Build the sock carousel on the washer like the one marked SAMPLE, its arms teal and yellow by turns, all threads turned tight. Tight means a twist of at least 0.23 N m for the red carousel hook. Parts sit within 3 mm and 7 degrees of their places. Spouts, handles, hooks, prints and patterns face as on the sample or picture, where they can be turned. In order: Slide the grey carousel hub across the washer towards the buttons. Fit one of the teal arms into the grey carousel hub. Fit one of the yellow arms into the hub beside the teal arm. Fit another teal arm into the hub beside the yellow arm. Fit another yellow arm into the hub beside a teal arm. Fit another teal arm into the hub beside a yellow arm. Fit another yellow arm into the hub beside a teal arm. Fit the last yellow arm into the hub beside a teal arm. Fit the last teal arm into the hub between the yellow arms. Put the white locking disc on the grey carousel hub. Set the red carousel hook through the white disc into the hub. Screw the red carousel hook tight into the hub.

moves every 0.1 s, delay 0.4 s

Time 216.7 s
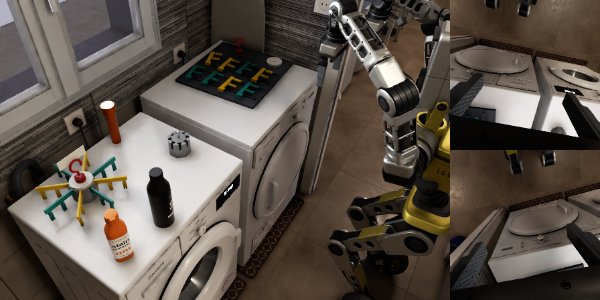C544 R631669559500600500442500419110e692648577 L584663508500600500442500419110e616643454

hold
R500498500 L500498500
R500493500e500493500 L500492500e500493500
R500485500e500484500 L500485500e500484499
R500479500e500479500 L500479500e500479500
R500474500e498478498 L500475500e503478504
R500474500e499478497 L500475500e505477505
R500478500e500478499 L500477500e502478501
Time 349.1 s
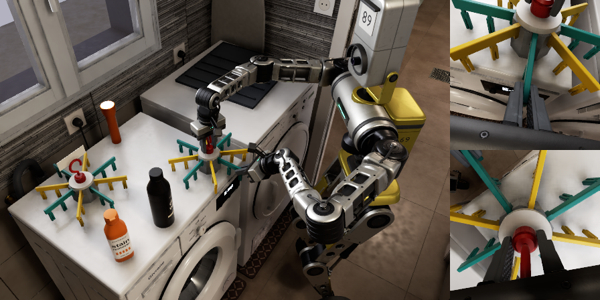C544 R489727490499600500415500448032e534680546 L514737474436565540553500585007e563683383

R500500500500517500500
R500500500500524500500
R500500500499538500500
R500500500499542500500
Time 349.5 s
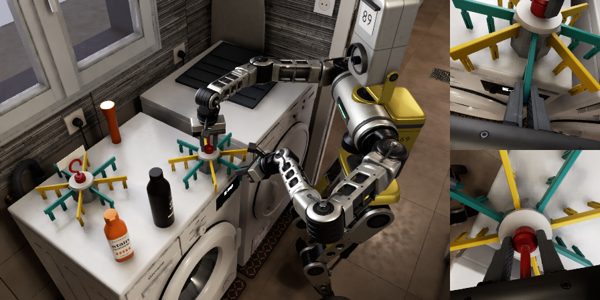C544 R489727490499600500401499485032e534681546 L514737474436565540553500585007e563683383

R500500500499532500500
R500500499499522500500
R500500500499518500500
R500500500500517500500
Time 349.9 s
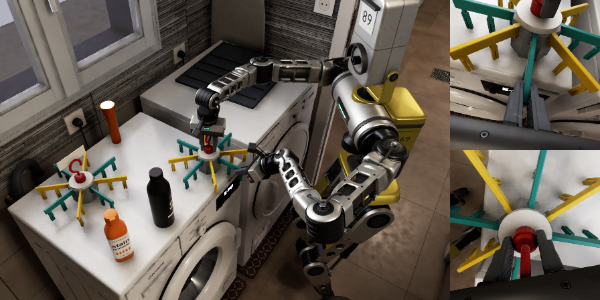C544 R489727490500600500401500514032e534681545 L514737474436565540553500585007e563683383

R500500500500517500500
R500500500499517500500
R500500500499517500500
R500500500499517500500
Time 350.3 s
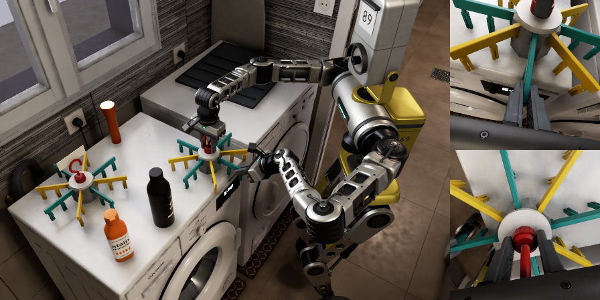C544 R489727490500600500419500559032e534681545 L514737474436565540553500585007e563683383

R500500499500517500500
R500500499500517500500
R500500500499518500500
R500500500499524500500
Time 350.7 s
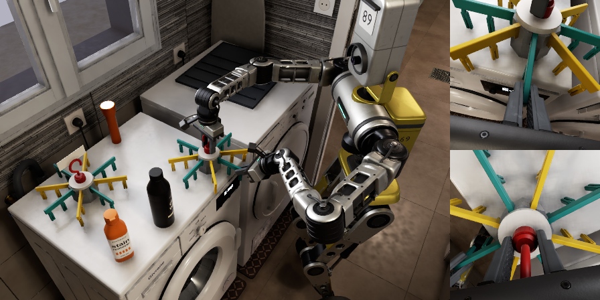C544 R489727490500600500436500577032e534681545 L514737474436565540553500585007e563683383

R500500500499537500500
R500500500500541500500
R500500500500532500500
R500500500500522501500
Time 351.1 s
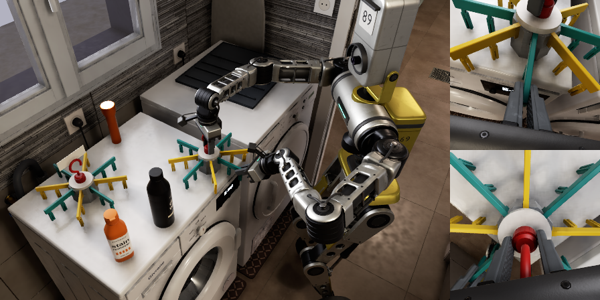C544 R489727490500600500458500591032e534681545 L514737474436565540553500585007e563683383

R500500500500518501500
R499500500499518500500
R499500500499518500500
R500500499500524501500
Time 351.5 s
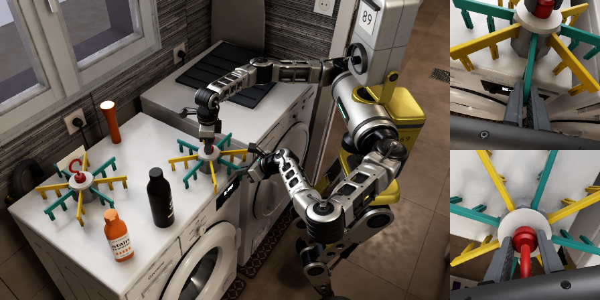C544 R489727490500600500508500600032e534681545 L514737474436565540553500585007e563683383

R500500499500537501500
R500500500499548500500
R499500500499552500500
R499500500500552500500
